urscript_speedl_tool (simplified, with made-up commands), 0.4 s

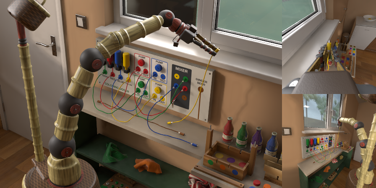R 351 818 1833, 83 54 -17, -22 3 -98, 13. Base. Camera 1346, 0 50 87, 100 0 0

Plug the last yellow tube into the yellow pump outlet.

speedl(in_tool([0.143, -0.022, -0.088, 0.06, 0.44, -0.09]), a=5)
rq_move(234)
set_base([0.000, 0.000, 0.000])
